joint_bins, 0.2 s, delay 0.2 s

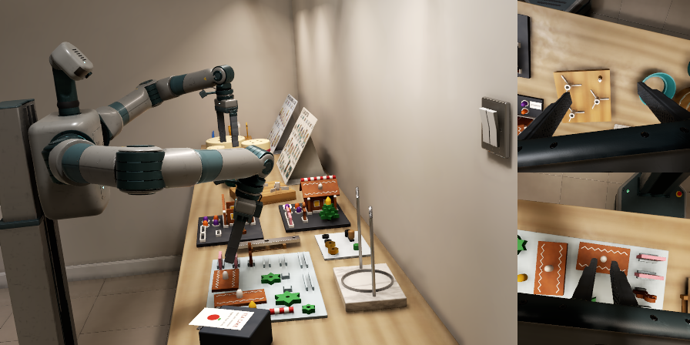R joints 101 62 -108 106 -73 94 -132, 476 -396 78, -34 3 -94, 11 99 -1, 26. L joints 115 65 -101 101 -78 99 -129, 553 450 226, 0 0 -100, -28 96 0, 128. Torso joints 609. Base. Camera 411 -1873 643, 10 97 -23, 99 -13 -8

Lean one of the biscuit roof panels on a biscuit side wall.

124 131 127 131 125 123 128 57 128 128 128 128 128 128 128 255 128 128 128 128
